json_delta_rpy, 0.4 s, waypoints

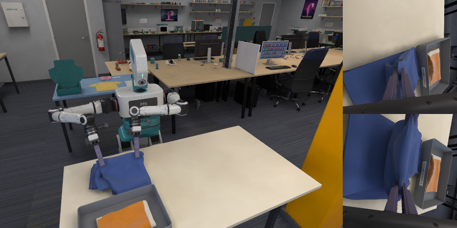R 470 -330 883, 54 14 -83, 84 2 54, 10. L 468 -135 883, 54 -12 -83, 84 -1 54, 9. Base. Camera 1405 -305 1635, -82 34 -46, 37 93 1

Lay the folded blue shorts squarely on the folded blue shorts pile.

{"right": {"position": {"x": -45.6, "y": -4.6, "z": -32.4}, "rotation": {"roll": -0.4, "pitch": 3.5, "yaw": -1.0}, "grip": 0.04}, "left": {"position": {"x": -42.6, "y": -3.5, "z": -32.1}, "rotation": {"roll": -0.5, "pitch": 3.2, "yaw": -0.9}, "grip": 0.04}}
